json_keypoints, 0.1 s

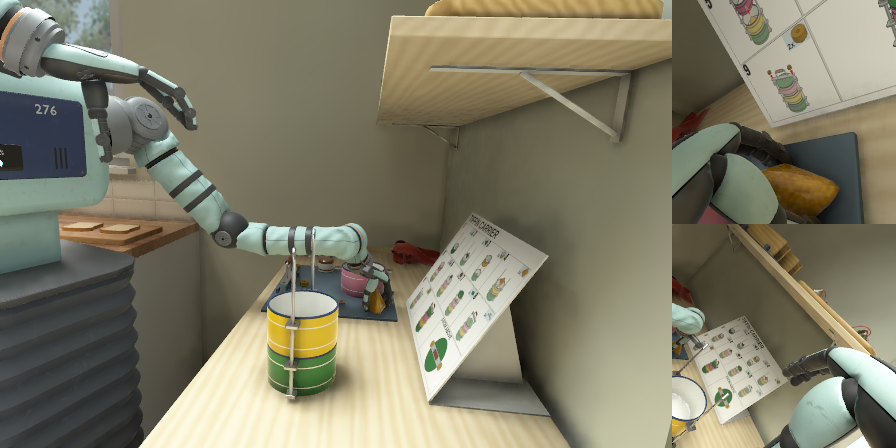R 382 -27 1267, 27 32 -91, 58 70 42, 81, tips 13 -10 103, 20 89 104, 5 90 105. L 509 528 880, 0 0 -100, -48 -88 0, 52, tips 13 -7 104, 20 -71 105, 5 -73 105. Base. Camera 768 -348 1259, -39 90 -19, 91 41 4
{"right": {"points": [349.3, -65.6, 1376.2, 352.6, -61.7, 1246.2, 410.9, 8.4, 1288.7], "thumb": [12.6, -10.4, 103.3], "index": [19.9, 88.9, 104.3], "middle": [5.3, 89.6, 105.3]}, "left": {"points": [509.5, 528.3, 1000.2, 491.7, 496.7, 880.2, 526.6, 559.9, 880.2], "thumb": [12.8, -7.2, 104.3], "index": [20.1, -71.3, 105.3], "middle": [5.2, -72.8, 105.2]}, "base": [0.0, 0.0, 0.000]}

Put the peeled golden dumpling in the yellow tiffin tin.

{"right": {"points": [349.3, -65.4, 1376.1, 352.7, -61.5, 1246.1, 411.0, 8.6, 1288.7], "thumb": [12.6, -10.3, 103.3], "index": [19.8, 88.9, 104.3]}, "left": {"points": [509.5, 528.5, 999.8, 495.9, 504.3, 879.9, 522.3, 552.2, 879.7], "thumb": [12.9, -16.0, 104.3], "index": [19.5, -68.4, 105.4], "middle": [5.1, -70.4, 104.4]}, "base": [0.0, 0.1, 0.000]}
